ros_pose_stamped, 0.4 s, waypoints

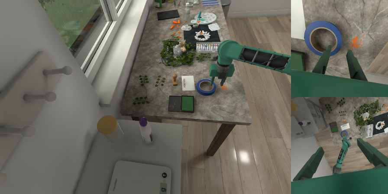R 608 8 1431, 0 0 -100, 0 -100 0, 104. L 406 -23 797, 0 0 -100, -100 0 0, 44. Base. Camera 623 617 1522, 21 -57 -79, -98 -16 -14
right_pose: {position: {x: 0.6083, y: 0.0079, z: 1.4306}, orientation: {x: -1.000, y: 0.000, z: 0.000, w: 0.000}}
right_gripper: {position: 0.1040}
left_pose: {position: {x: 0.4062, y: -0.0231, z: 0.7975}, orientation: {x: 0.707, y: -0.708, z: -0.001, w: 0.000}}
left_gripper: {position: 0.0440}
base: {forward: 0.0000, left: 0.0000, turn_left: 0.000}

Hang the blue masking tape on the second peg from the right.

right_pose: {position: {x: 0.6084, y: 0.0082, z: 1.4305}, orientation: {x: -1.000, y: 0.000, z: 0.000, w: 0.000}}
left_pose: {position: {x: 0.4112, y: -0.0293, z: 0.7700}, orientation: {x: 0.707, y: -0.707, z: 0.000, w: 0.000}}
